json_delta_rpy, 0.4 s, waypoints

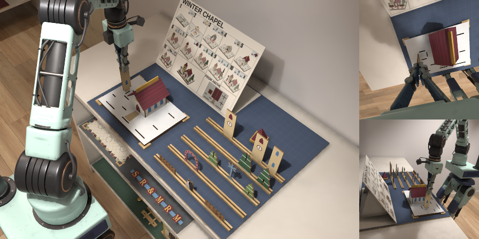R 481 361 986, 0 0 -100, 0 -100 0, 3. Base. Camera -45 -543 1914, 42 48 -77, 75 -66 0

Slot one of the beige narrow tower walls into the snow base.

{"arm": {"position": {"x": -0.6, "y": 0.6, "z": -3.7}, "grip": 0.00}, "base": {"forward": -0.4, "left": 0.4, "turn_left": 0.0}}
